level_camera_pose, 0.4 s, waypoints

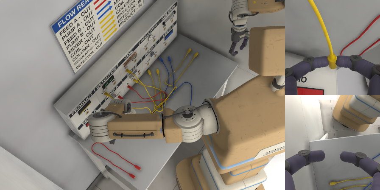R 365 1159 884, 14 98 -16, -73 0 -68, 22, tips 0 -20 130, 0 19 130. L -271 1331 550, -46 89 3, -5 0 -100, 8, tips 0 12 129, 0 -12 130. Base. Camera 1390, -7 86 50, 100 9 0
R591790471514598484427500432022t500500500i500500500 L432833387454589503495500400008t500500500i500500500 B500500500

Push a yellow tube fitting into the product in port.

R591790471514598485427500432023i500501500 L429810389458589520457500410000t500482487i500528479
